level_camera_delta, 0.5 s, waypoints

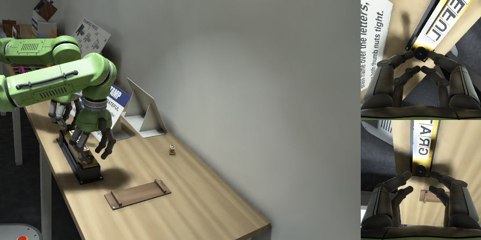R -167 509 750, 0 100 0, 75 0 66, 37, tips 18 -26 147, 18 26 147, -18 26 146, -18 -26 147. L -308 526 937, 0 100 0, -40 0 -92, 27, tips 19 21 146, 18 -22 147, -18 -8 147, -18 8 146. Base. Camera 600, 8 43 90, 98 -18 0

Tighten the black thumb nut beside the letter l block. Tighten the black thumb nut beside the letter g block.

R500500500500500500499t500500500i500500500m500500500r500501500 L499501497500479500508t499504501i500497500m500484501r500517501 B500500500
